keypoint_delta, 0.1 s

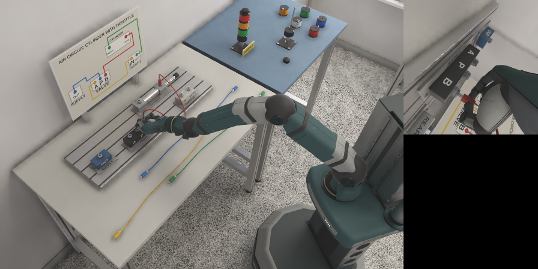R -232 1152 984, -53 22 82, -83 2 -55, 1, tips 18 35 106, 18 56 108, 7 45 63. Base. Camera 2095, 0 79 61, 100 0 0

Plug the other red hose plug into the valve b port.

R500506501496501497504500503t503521487i505479484m500500500 B500500500
